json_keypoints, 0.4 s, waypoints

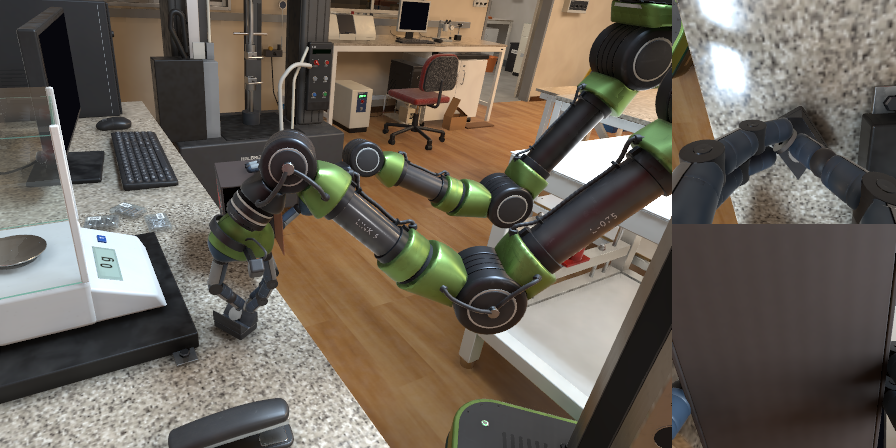R 749 112 951, 85 53 -2, 9 -11 99, 105, tips 0 -61 146, 12 61 147, -12 61 147. L 648 364 906, -2 -9 -100, 82 57 -7, 3, tips 0 12 144, 12 -3 145, -12 -12 146. Camera 392 898 1355, 21 -86 -47, -96 -27 8
{"right": {"points": [648.0, 48.4, 953.6, 743.8, 119.2, 889.3, 755.2, 105.7, 1013.3], "thumb": [0.0, -61.2, 145.9], "index": [11.5, 61.1, 147.0], "middle": [-11.5, 61.1, 147.1]}, "left": {"points": [650.8, 375.5, 1025.6, 657.1, 370.8, 905.3, 638.6, 357.9, 907.0], "thumb": [0.0, 12.3, 144.3], "index": [11.5, -2.8, 145.4], "middle": [-11.5, -12.2, 145.7]}}

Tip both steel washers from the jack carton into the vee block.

{"right": {"points": [647.8, 49.1, 953.4, 744.5, 118.9, 896.7, 754.7, 106.1, 1005.8], "thumb": [0.0, -54.8, 147.0], "index": [11.5, 54.6, 148.0], "middle": [-11.5, 54.5, 148.1]}, "left": {"points": [674.9, 368.3, 1029.2, 675.5, 336.2, 913.1, 661.3, 321.1, 919.2], "thumb": [0.0, 10.8, 143.5], "index": [11.5, -2.1, 144.7], "middle": [-11.5, -11.9, 145.7]}}
